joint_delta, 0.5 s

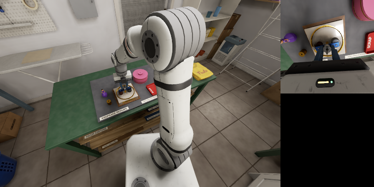R joints -29 17 111 0 53 -165, 468 224 101, -1 0 -100, 23 -97 -1, 26. Torso joints 428. Camera -1 145 603, 62 -5 -78, -7 -100 0

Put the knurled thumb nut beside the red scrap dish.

R500497496499507481494
